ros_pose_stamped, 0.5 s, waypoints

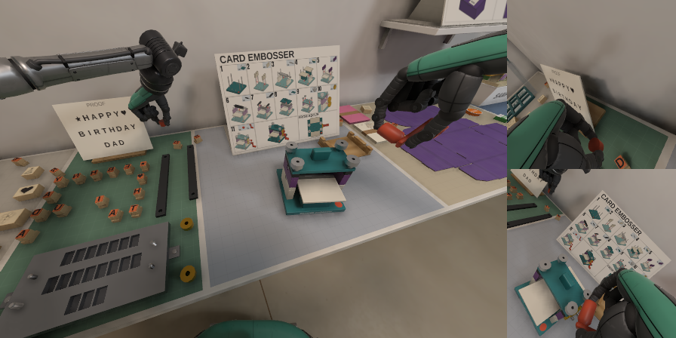R 430 -229 235, 0 0 -100, 88 48 0, 24, tips 15 20 125, 15 73 125, 6 45 63, -10 43 56, -22 42 51. L 668 283 111, 14 -1 -99, -21 -98 -2, 4, tips 15 -33 124, 16 -61 125, 7 -44 66, -9 -40 58, -21 -40 53. Base. Head 0 32. Camera 198 0 387, 69 0 -72, 0 -100 0
right_pose: {position: {x: 0.4300, y: -0.2293, z: 0.2349}, orientation: {x: 0.510, y: 0.860, z: 0.000, w: 0.001}}
right_gripper: {position: 0.0241}
right_thumb: {thumb_x: 0.0152, thumb_y: 0.0203, thumb_z: 0.1245}
right_index: {index_x: 0.0155, index_y: 0.0734, index_z: 0.1252}
right_middle: {middle_x: 0.0061, middle_y: 0.0453, middle_z: 0.0628}
right_ring: {ring_x: -0.0103, ring_y: 0.0429, ring_z: 0.0559}
right_little: {little_x: -0.0220, little_y: 0.0419, little_z: 0.0512}
left_pose: {position: {x: 0.6676, y: 0.2828, z: 0.1112}, orientation: {x: -0.992, y: 0.106, z: -0.071, w: 0.001}}
left_gripper: {position: 0.0042}
left_thumb: {thumb_x: 0.0154, thumb_y: -0.0330, thumb_z: 0.1238}
left_index: {index_x: 0.0159, index_y: -0.0608, index_z: 0.1253}
left_middle: {middle_x: 0.0068, middle_y: -0.0437, middle_z: 0.0656}
left_ring: {ring_x: -0.0095, ring_y: -0.0403, ring_z: 0.0580}
left_little: {little_x: -0.0211, little_y: -0.0405, little_z: 0.0527}
base: {forward: 0.0000, left: 0.0000, turn_left: 0.000}
head: {pan: -0.001, tilt: 0.553}

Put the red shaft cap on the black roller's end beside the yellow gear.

right_pose: {position: {x: 0.4301, y: -0.2293, z: 0.2350}, orientation: {x: 0.510, y: 0.860, z: 0.000, w: 0.002}}
right_gripper: {position: 0.0089}
right_thumb: {thumb_x: 0.0160, thumb_y: 0.0290, thumb_z: 0.1233}
right_index: {index_x: 0.0162, index_y: 0.0646, index_z: 0.1244}
right_middle: {middle_x: 0.0061, middle_y: 0.0453, middle_z: 0.0627}
right_ring: {ring_x: -0.0106, ring_y: 0.0422, ring_z: 0.0561}
right_little: {little_x: -0.0216, little_y: 0.0419, little_z: 0.0514}
left_pose: {position: {x: 0.6483, y: 0.2884, z: 0.1267}, orientation: {x: -0.992, y: 0.105, z: -0.067, w: -0.001}}
left_gripper: {position: 0.0000}
left_thumb: {thumb_x: 0.0172, thumb_y: -0.0492, thumb_z: 0.1182}
left_index: {index_x: 0.0184, index_y: -0.0455, index_z: 0.1201}
left_middle: {middle_x: 0.0069, middle_y: -0.0447, middle_z: 0.0627}
left_ring: {ring_x: -0.0104, ring_y: -0.0429, ring_z: 0.0557}
left_little: {little_x: -0.0213, little_y: -0.0422, little_z: 0.0504}
base: {forward: -0.0001, left: 0.0002, turn_left: 0.000}
head: {pan: 0.001, tilt: 0.553}
